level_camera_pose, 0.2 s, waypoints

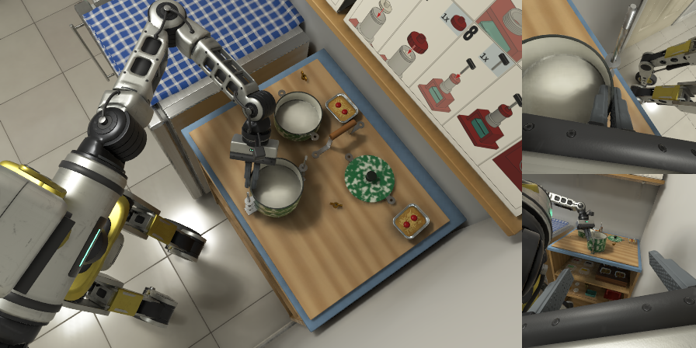R -363 742 -169, 72 14 68, 68 -37 -64, 110. L -28 960 300, -10 77 -63, -99 1 17, 6. Base. Camera 1055, 0 95 32, 100 0 0
R409686208572514568568463436110 L493740325490577437401501517006 B500500500

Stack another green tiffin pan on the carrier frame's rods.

R409685208 L493740325491577437401501516027
